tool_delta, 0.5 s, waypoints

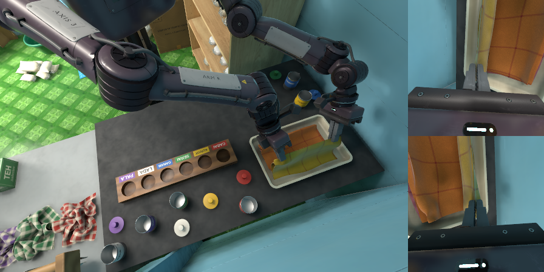R 209 598 192, 42 79 -45, 26 -58 -77, 2. L 393 597 254, 7 81 -58, -26 58 77, 2. Base. Camera 693, -7 91 42, 100 8 0

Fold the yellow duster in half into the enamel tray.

R500467500502500501498 L500533500500500500498 B500500500
